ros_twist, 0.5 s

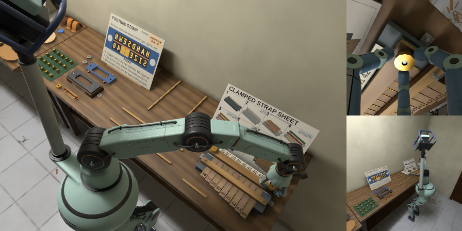R 370 -565 891, 0 -1 -100, -100 -9 0, 33, tips 0 -25 147, 21 12 146, -21 11 146. Base. Camera -241 -530 1954, 48 39 -79, 63 -77 0

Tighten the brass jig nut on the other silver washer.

twist: {linear: {x: -0.001, y: -0.002, z: 0.000}, angular: {x: -0.01, y: 0.02, z: 2.20}}
gripper: {position: 0.035}
thumb: {thumb_x: 0.000, thumb_y: 0.000, thumb_z: 0.000}
index: {index_x: 0.000, index_y: 0.000, index_z: 0.000}
middle: {middle_x: 0.000, middle_y: 0.000, middle_z: 0.000}
cmd_vel: {linear: {x: 0.000, y: 0.000}, angular: {z: 0.000}}
